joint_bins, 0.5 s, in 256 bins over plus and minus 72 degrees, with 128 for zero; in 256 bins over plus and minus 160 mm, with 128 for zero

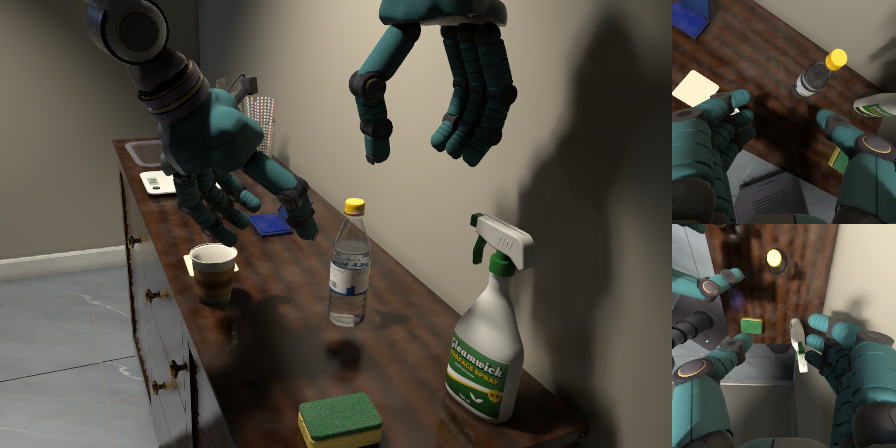R joints 3 45 -8 69 -16 65 42, 814 -357 350, -1 0 -100, 72 -69 -1, 94, tips 0 -70 232, 37 52 234, 0 52 234, -37 52 234. L joints -27 58 -14 100 -19 -5 114, 814 -130 189, 48 -30 -82, -27 -94 18, 110, tips 0 72 232, 37 -66 235, 0 -66 235, -37 -66 235. Torso joints 283. Camera 42 -506 548, 87 30 -39, 35 -94 6

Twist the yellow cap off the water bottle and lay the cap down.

117 142 113 111 142 133 200 71 128 142 128 128 119 128 128 119 128 128 119 128 117 153 113 134 140 59 119 135 128 126 128 128 126 128 128 126 128 128 126 128 128
